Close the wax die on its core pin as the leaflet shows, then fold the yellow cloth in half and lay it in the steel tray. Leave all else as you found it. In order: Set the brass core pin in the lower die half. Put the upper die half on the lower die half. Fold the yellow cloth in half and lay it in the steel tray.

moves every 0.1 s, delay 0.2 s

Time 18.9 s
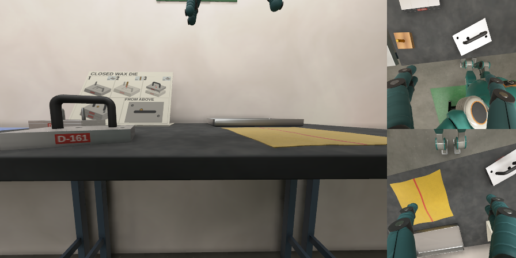C506 R519453314501600499401501516126t500425646i512574647m488574647e581418280 L429454291500600500599500486126t500575645i512426647m488426647e383421237

hold
R500497500e500503504 L500498500e497502504
R500491499e499507511 L500492499e491502512
R500484499e498505514 L500484499501500500500e489498516
R500477499501500500500e496499512 L500477500e491491514
R500472499e493493508 L499472499e496484510
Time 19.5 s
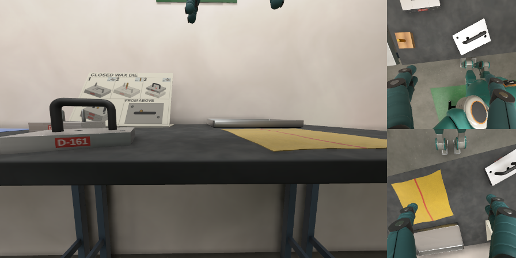C506 R519452313500600500401501516126t500425646i512574647m488574647e581421281 L429453290500600501599500486126t500575645i512426647m488426647e382424239

R500473499e493486503 L499473499e498481506
R500475499e496480498 L500475499e499480502
R500478500e497478496 L500478499e499479500
R500479500e498478495 L500480499501500500500e499478498
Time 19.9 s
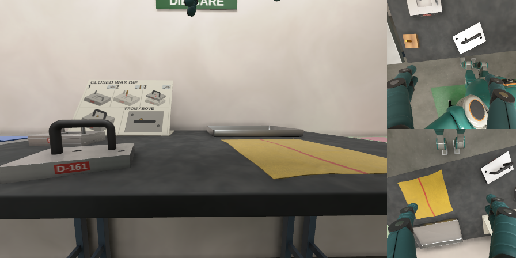C506 R519450312500600501401500516126t500425646i512574647m488574647e578428284 L428451289500600501599500486126t500575645i512426647m488426647e379427242

R500479499501500500500e498478495 L500480500e499477497
R500480499e498479495 L500480500e500475496
R500481500500500500500e497480495 L500480500e501473495
R500483502e497480495 L501482501e502472493
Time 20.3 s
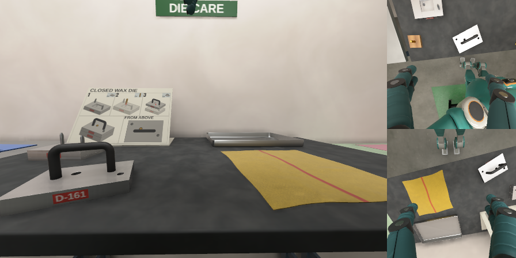C506 R519450310501600501401500516126t500425646i512574647m488574647e577428280 L428452287500600502599501486126t500575645i512426647m488426647e379428240

R500490503499500500500e499483494 L501488502499500500500e501473494
R500499503 L500497503498500500500
R500503502499500500500
L500502502
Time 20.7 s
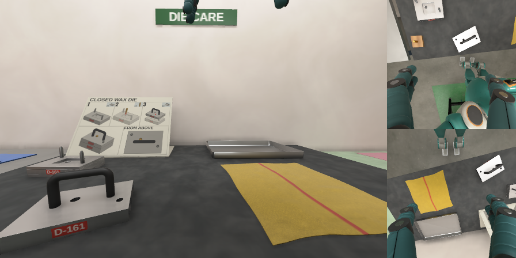C506 R519456309501600500401501516126t500425646i512574647m488574647e576432277 L428457286500600501599501486126t500575645i512426647m488426647e379428236

hold
R500497499
L500499499t500497500i500503500m500503500
L497503501t500489500i500511500m500511500
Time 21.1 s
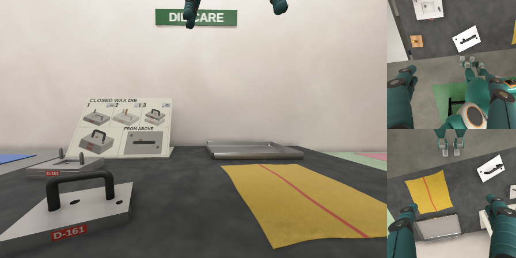C506 R519457310501600499401501516126t500425646i512574647m488574647e576432277 L428458287500600500599500486126t500575645i512426647m488426647e380426236

L493508503500499500500t500488500i500512500m500512500
L485516506500498500500t500489500i500511500m500511500e487518505
L479524509500498500500t500492500i500511500m500511500e483524504
L477527510500498500500t500494500i500511500m500511500e483526503
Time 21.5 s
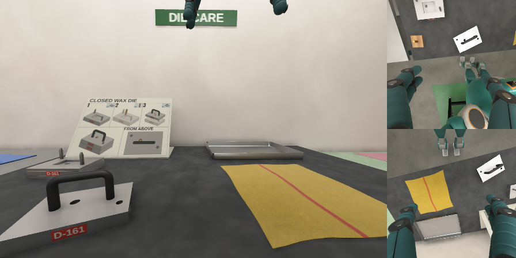C506 R519457310501600499401501516126t500425646i512574647m488574647e576432277 L426460288500600500599500487110t500564646i512437647m488437647e378428237

L479526509500498500500t500495500i500511500m500511500e489515495
L481524509t500494500i500511500m500511500e497500484
L478526509500498500500t500493500i500511500m500511500
L472534511500497500500t500492500i500511500m500511500
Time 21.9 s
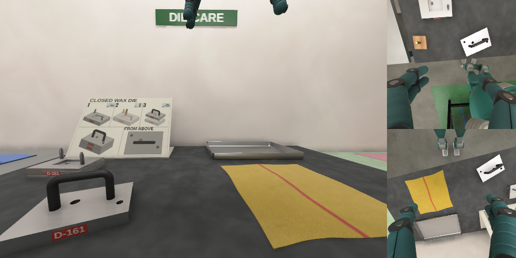C506 R519457310501600500401501516126t500425646i512574647m488574647e576432276 L417472292500600500599500490090t500557646i512449647m488449647e372438238

L467538514501496500500t500492500i500510500m500510500
L465540515501496500500t500491500i500505500m500505500
L465541516500496500500t500491500i500504500m500504500
L466541516500496501500t500491500
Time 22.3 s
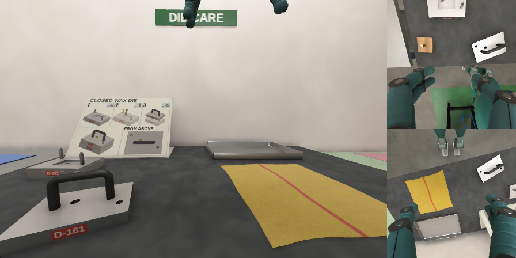C506 R519456310501600500401501516126t500425646i512574647m488574647e576431277 L402489298501600500600499495067t500547646i512462647m488462647e373434229

L466541515501497501500t500500499i500504499m500504499
L466540515501497500500t500493499i500509499m500509499
L468538514501497500500t500498500i500502500m500502500
L471534513500497500500t500489499i500505500m500505500
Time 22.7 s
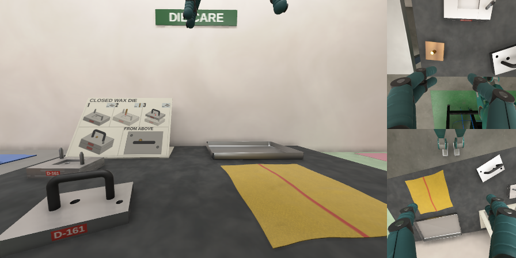C506 R519456310501600500401501516126t500425646i512574647m488574647e576431277 L389504303500600500600500499059t500541646i512465646m488465646e372436231

L477527510500497501500t500499500i500495500m500495500
L485518507501498501500t500501500
L492510504
L497504501i500498500m500498500
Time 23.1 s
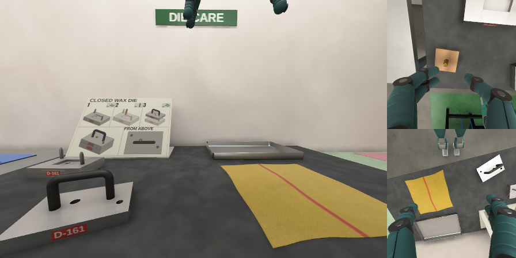C506 R519456310501600500401501516126t500425646i512574647m488574647e576431277 L377518308500600500600500503049t500534645i512467646m488467646e370440236

L499501500
hold
hold
L500502500t500492500i500507500m500507500
L500506501t500488500i500512500m500512500
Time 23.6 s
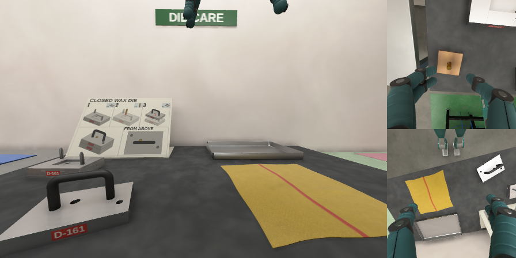C506 R519456310501600500401501516126t500425646i512574647m488574647e576431277 L376519309500600500600500504056t500537645i512464646m488464646e370441237

L500512501t500488500i500512500m500512500
L500516501t500489500i500512500m500512500
L500518501499500500500t500497499i500502500m500502500
L499517501t500494498i500504499m500504499
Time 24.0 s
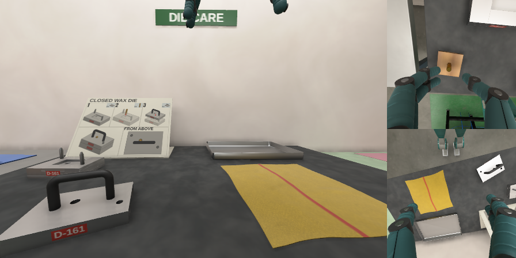C506 R519456310501600500401501516126t500425646i512574647m488574647e576431277 L376522309500600501600500503037t500527646i512473646m488473646e370441238

L499515500t500499500i500501500m500501500
L500511500t500496500i500503500m500503500
L500507500t500500501
L500504500t500496500i500504500m500504500
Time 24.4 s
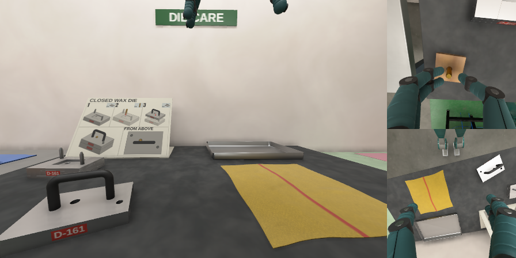C506 R519456310501600500401501516126t500425646i512574647m488574647e576431277 L375529309500600500600500503025t500521644i512479646m488479646e369444240

Li500504500m500504500
Lt500496500i500504500m500504500
Lt500496500i500504500m500504500
Li500504500m500504500
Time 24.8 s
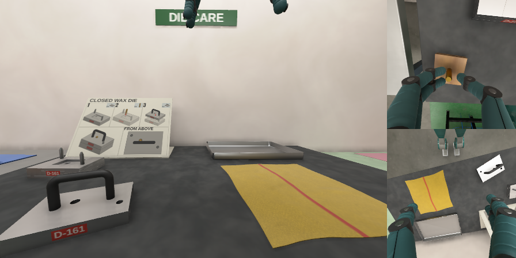C506 R519456310501600500401501516126t500425646i512574647m488574647e576431277 L376531309500600500600500503019t500518645i512482646m488482646e369444241

Li500502500m500502500
hold
Lt500499500i500501500m500501500
Lt500496500i500504500m500504500
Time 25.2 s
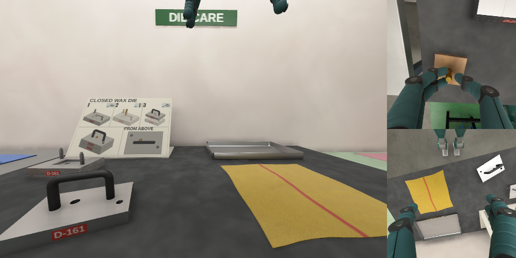C506 R519456310501600500401501516126t500425646i512574647m488574647e576431277 L376531309500600500600500503011t500514645i512486646m488486646e369444241

hold
Lt500496500i500504500m500504500
Lt500496500i500504500m500504500
Lt500501500i500505500m500505500
Li500505500m500499500
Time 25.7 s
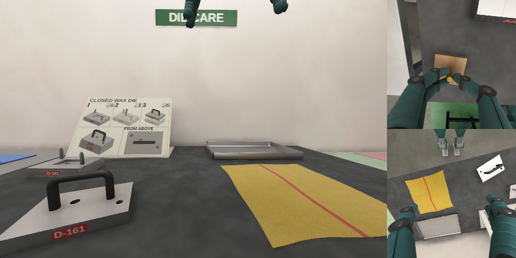C506 R519456310501600500401501516126t500425646i512574647m488574647e576431277 L376531309500600500600500503004t500510645i512490646m488490647e369444241

Lt500499500i500501500m500501500
Lt500494498i500501499m500502499
Lt500492498m500504499
Lt500494498i500502498
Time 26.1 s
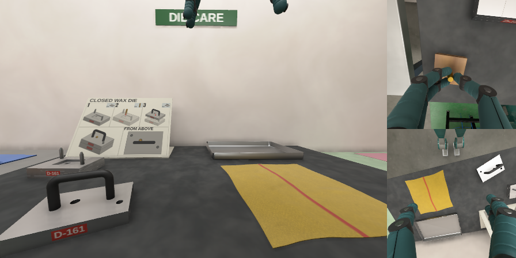C506 R519456310501600500401501516126t500425646i512574647m488574647e576431277 L376531309500600500600500503002t500511645i512492647m488490647e369444241

L500498500i500503498m500505498
L500495501
L501490503500499500500i500504499
L504487507500497500500
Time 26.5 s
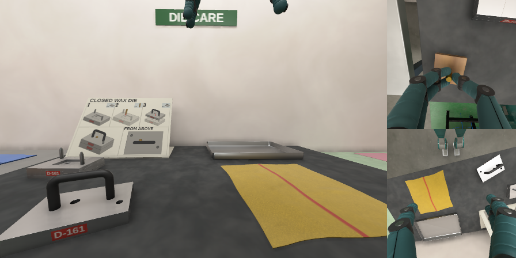C506 R519456310501600500401501516126t500425646i512574647m488574647e576431277 L376531309500600500600500503000t500509645i512492646m488491647e369444241

L509485516500495500500
L514487525500492500500
L519490536500489500500
L523493544500486500500
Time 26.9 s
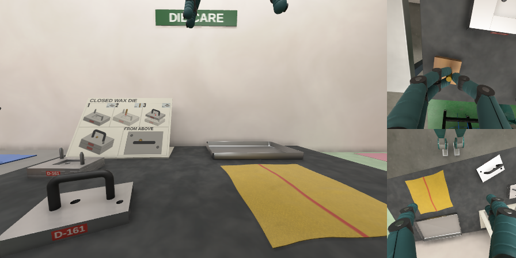C506 R519456310501600500401501516126t500425646i512574647m488574647e576431277 L378525314500600500600500509000t500509645i512492646m488491647e369446242

L525495547500485500500
L526496548500485500500t500495498i500504498m500505498e514534547
L526498548501485500500
L525499547501485501500
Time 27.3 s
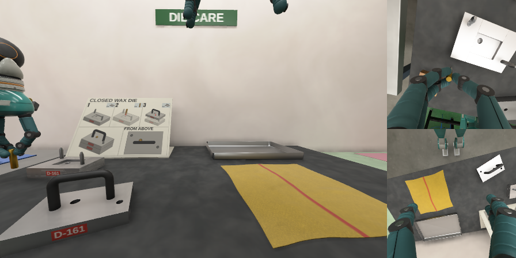C506 R519456310501600500401501516126t500425646i512574647m488574647e576431277 L388523333501600500596499529000t500509645i512492646m488491647e369461258

L522501540500487501500i500504498m500505498
L518501532500490500500
L512501522501493500500
L507501513501496501500
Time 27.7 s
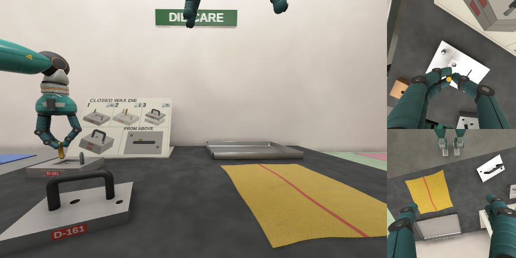C506 R519456310501600500401501516126t500425646i512574647m488574647e576431277 L398523351501600500588500548000t500509645i512492646m488492646e380471278

hold
L500500501
hold
hold
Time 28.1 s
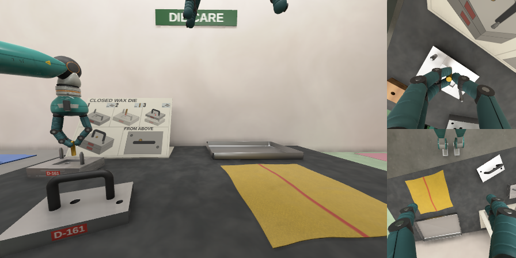C506 R519456310501600500401501516126t500425646i512574647m488574647e576431277 L400523356500600500585500553000t500509645i512492646m488492646e385473284

L499501497501499499500
L498502493
L497505491501500498500
L498507491
L498509493
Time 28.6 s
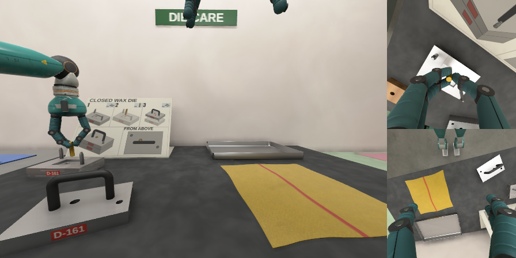C506 R519456310501600500401501516126t500425646i512574647m488574647e576431277 L400523355501600501585499553000t500509645i512492646m488492646e383473282

L499509496500500499500
L500508499
L500508500
L500509500
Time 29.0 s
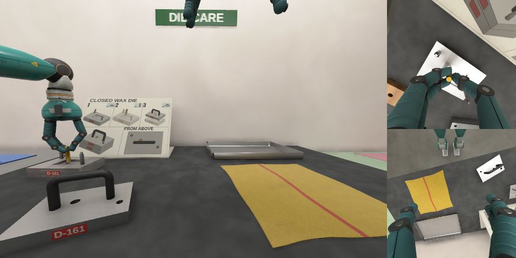C506 R519456310501600500401501516126t500425646i512574647m488574647e576431277 L399527352502600502585497553000t500509645i512492646m488492646e380473279

L500510500
L500510500
L499508500
Lt500496498
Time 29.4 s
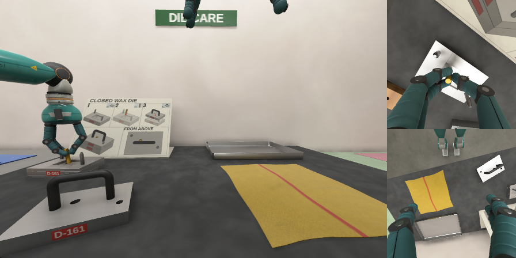C506 R519456310501600500401501516126t500425646i512574647m488574647e576431277 L399530352503600502585497553000t500508645i512495645m488493646e380474279

L500503500
hold
hold
L500502501
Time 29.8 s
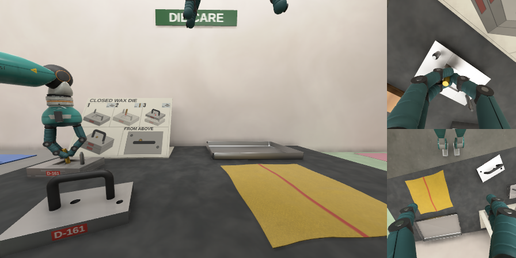C506 R519456310501600500401501516126t500425646i512574647m488574647e576431277 L399531352503600502585497553000t500506644i512496644m488495645e380475279

L500501501499500500500
L500500501497500502500
L501499501495500503500
L503498502494500504500
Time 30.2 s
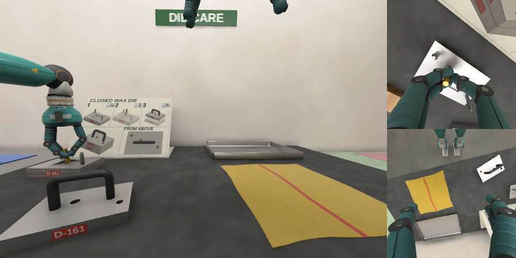C506 R519456310501600500401501516126t500425646i512574647m488574647e576431277 L399531352502600501585497553000t500506644i512496644m488495645e381475280

L502498501493500504500i500501500
L502499501494500504500
L501499501496500503500
hold
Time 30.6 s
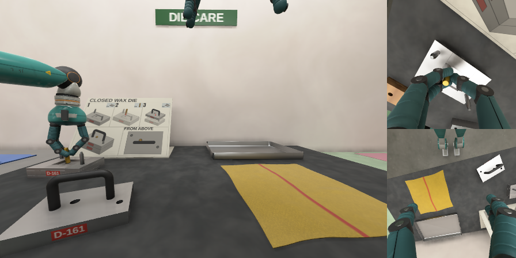C506 R519456310501600500401501516126t500425646i512574647m488574647e576431277 L400530352498600493585506553000t500506644i512495645m488495645e385476284

hold
hold
hold
L500501500
L500501500501500500500
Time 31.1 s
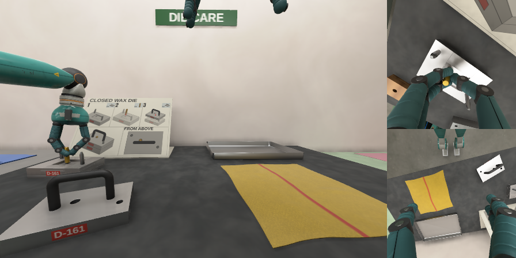C506 R519456310501600500401501516126t500425646i512574647m488574647e576431277 L400530352495599489584510553000t500506644i512495645m488495645e387476286

L500502500
L500503500501500500500
L500505500
L500506500
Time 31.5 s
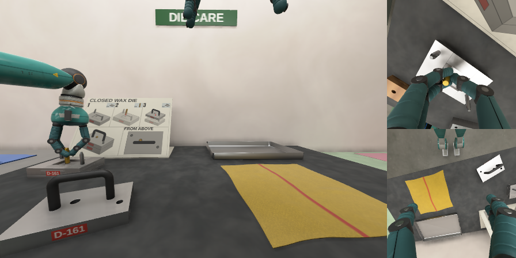C506 R519456310501600500401501516126t500425646i512574647m488574647e576431277 L400531353495599490584509553000t500506644i512495645m488495645e387476286

L500507500
L500506500
L500504500
hold
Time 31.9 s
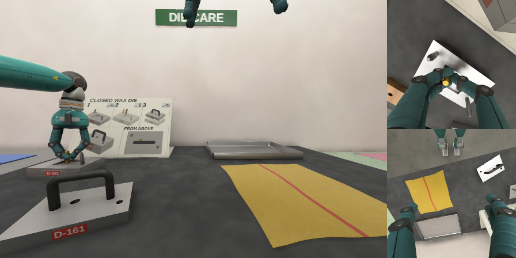C506 R519456310501600500401501516126t500425646i512574647m488574647e576431277 L400534353495599491584509553000t500506644i512495645m488495645e387477285

hold
Lt500499499i500499500m500501500
Lt500506501i500493502m500494501
Lt500513501i500486502m500487501
Lt500515502i500484502m500485501
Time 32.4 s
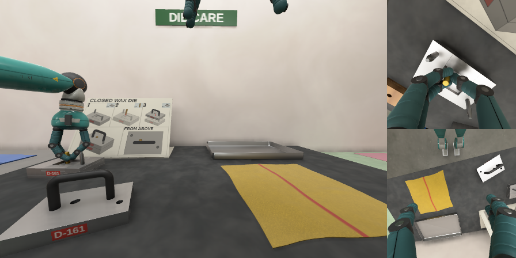C506 R519456310501600500401501516126t500425646i512574647m488574647e576431277 L400534353495599491584509553000t500506644i512495645m488495645e387477285

L500501500t500516502i500484502m500486501
Lt500516503i500485502m500487501
Lt500518503i500484502m500488501
Lt500515503i500487502
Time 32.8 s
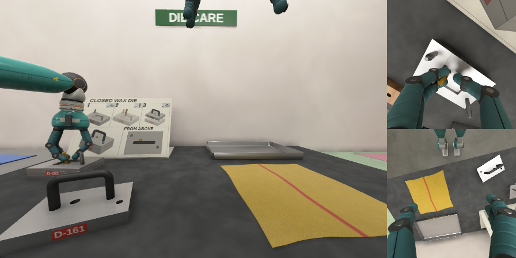C506 R519456310501600500401501516126t500425646i512574647m488574647e576431277 L400534352495599491585509553008t500512642i512488644m488485646e386477285

L500501500i500499501m500500501
L501499500i500504500m500504500
L501494501t500507503i500506500m500505500
L500486501t500504502
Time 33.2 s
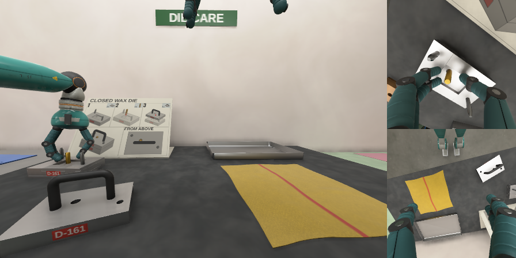C506 R519456310501600500401501516126t500425646i512574647m488574647e576431277 L400533352495599491584509553034t500524645i512472647m488474647e386477285

L502480498501498500500t500496500
L506477493501495501500t500492499
L513479486501490501500t500502499i500491500m500491500
L522483479501483501500t500505499
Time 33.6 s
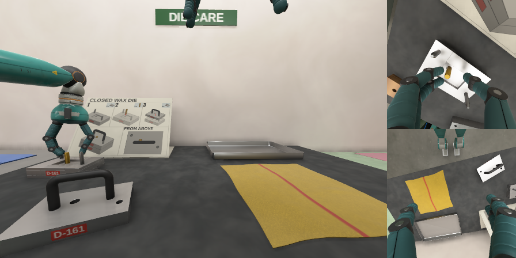C506 R519456310501600500401501516126t500425646i512574647m488574647e576431277 L401527352495600492583509555034t500529647i512478647m488478647e386474284

L530488471502477501500
L536492465502472501500
L539495463502470500500
L541496462502469500500m500499500
